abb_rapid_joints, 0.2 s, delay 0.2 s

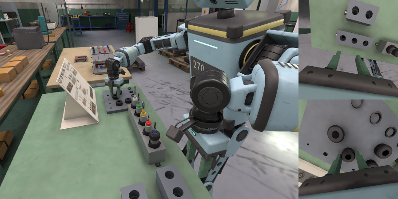R joints 78 58 -82 90 -103 78 -15, 474 -383 884, 0 0 -100, -74 67 0, 41. L joints 131 76 -119 116 -84 87 -142, 378 401 1058, 0 0 -100, -1 -100 0, 46. Torso joints 500. Base. Camera 592 655 1413, -28 -83 -48, -95 32 1
T_ROB_R: MoveAbsJ [77.7,57.7,-81.8,89.6,-102.9,77.8,-15.5], vmax, fine, tool0;
T_ROB_R: g_MoveTo 41.1;
T_ROB_L: MoveAbsJ [130.8,76.0,-118.8,116.4,-84.2,86.6,-142.1], vmax, fine, tool0;
T_ROB_L: g_MoveTo 46.3;
Set_torso [500.2];
Set_base [0.0,0.0,0.0];

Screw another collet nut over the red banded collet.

T_ROB_R: MoveAbsJ [79.8,58.1,-81.0,92.7,-102.1,80.9,-16.5], vmax, fine, tool0;
T_ROB_R: g_MoveTo 31.2;
T_ROB_L: MoveAbsJ [130.8,76.1,-118.8,116.4,-84.2,86.6,-142.2], vmax, fine, tool0;
Set_base [-0.1,0.1,0.0];
